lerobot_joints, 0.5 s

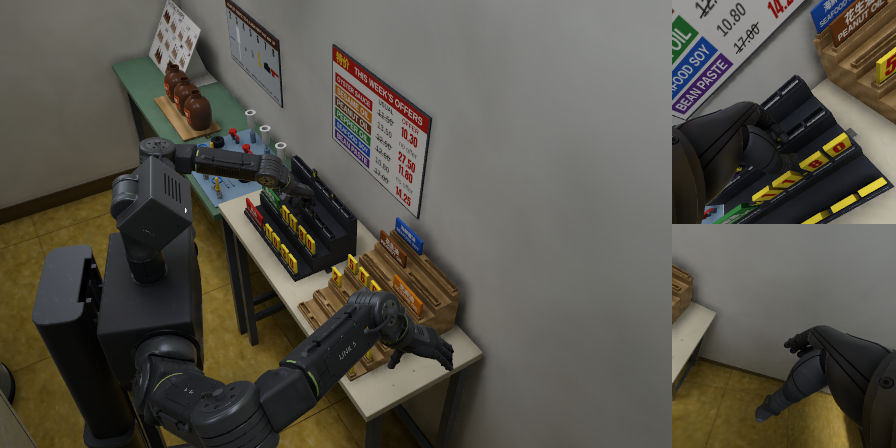R joints -29 134 41 109 97 -56 53, 528 -226 406, 0 0 -100, 100 0 0, 81, tips 13 -10 103, 18 89 104, 3 90 105, -11 90 102, -24 88 86. L joints 103 103 -114 115 62 -52 44, 413 485 176, -1 -7 -100, -94 -34 4, 10, tips 13 -23 104, 13 -55 105, 5 -36 62, -8 -34 55, -18 -33 50. Torso joints 742. Base. Camera 251 -849 1344, 14 73 -67, 98 -19 0
{"right_j1.pos": -29.0, "right_j2.pos": 133.8, "right_j3.pos": 41.3, "right_j4.pos": 109.1, "right_j5.pos": 97.3, "right_j6.pos": -56.1, "right_j7.pos": 53.5, "right_grip.pos": 100, "right_thumb_x.pos": 12.5, "right_thumb_y.pos": -10.3, "right_thumb_z.pos": 103.3, "right_index_x.pos": 17.7, "right_index_y.pos": 89.0, "right_index_z.pos": 104.3, "right_middle_x.pos": 3.3, "right_middle_y.pos": 89.6, "right_middle_z.pos": 105.3, "right_ring_x.pos": -10.5, "right_ring_y.pos": 89.9, "right_ring_z.pos": 102.2, "right_little_x.pos": -23.7, "right_little_y.pos": 87.8, "right_little_z.pos": 85.8, "left_j1.pos": 103.4, "left_j2.pos": 102.9, "left_j3.pos": -113.5, "left_j4.pos": 115.4, "left_j5.pos": 62.0, "left_j6.pos": -52.0, "left_j7.pos": 43.6, "left_grip.pos": 13, "left_thumb_x.pos": 12.8, "left_thumb_y.pos": -23.1, "left_thumb_z.pos": 104.4, "left_index_x.pos": 12.6, "left_index_y.pos": -55.3, "left_index_z.pos": 105.1, "left_middle_x.pos": 5.3, "left_middle_y.pos": -36.5, "left_middle_z.pos": 62.1, "left_ring_x.pos": -8.4, "left_ring_y.pos": -33.9, "left_ring_z.pos": 55.5, "left_little_x.pos": -18.1, "left_little_y.pos": -33.0, "left_little_z.pos": 50.2, "t1.pos": 741.5, "forward.pos": 0.0, "left.pos": 0.0, "turn_left.pos": 0.0}

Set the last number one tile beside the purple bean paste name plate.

{"right_j1.pos": -29.0, "right_j2.pos": 133.7, "right_j3.pos": 41.3, "right_j4.pos": 109.1, "right_j5.pos": 97.3, "right_j6.pos": -56.1, "right_j7.pos": 53.5, "right_grip.pos": 100, "right_thumb_x.pos": 12.5, "right_thumb_y.pos": -10.3, "right_thumb_z.pos": 103.3, "right_index_x.pos": 17.8, "right_index_y.pos": 89.0, "right_index_z.pos": 104.3, "right_middle_x.pos": 3.3, "right_middle_y.pos": 89.6, "right_middle_z.pos": 105.3, "right_ring_x.pos": -10.6, "right_ring_y.pos": 89.9, "right_ring_z.pos": 102.2, "right_little_x.pos": -23.7, "right_little_y.pos": 87.8, "right_little_z.pos": 85.8, "left_j1.pos": 97.9, "left_j2.pos": 84.3, "left_j3.pos": -118.1, "left_j4.pos": 131.5, "left_j5.pos": 40.1, "left_j6.pos": -63.3, "left_j7.pos": 83.5, "left_grip.pos": 13, "left_thumb_x.pos": 12.9, "left_thumb_y.pos": -22.3, "left_thumb_z.pos": 104.0, "left_index_x.pos": 12.4, "left_index_y.pos": -55.4, "left_index_z.pos": 105.0, "left_middle_x.pos": 5.2, "left_middle_y.pos": -37.0, "left_middle_z.pos": 61.6, "left_ring_x.pos": -8.5, "left_ring_y.pos": -33.8, "left_ring_z.pos": 54.8, "left_little_x.pos": -17.9, "left_little_y.pos": -33.0, "left_little_z.pos": 50.4, "t1.pos": 741.6, "forward.pos": -0.1, "left.pos": 0.1, "turn_left.pos": 0.0}
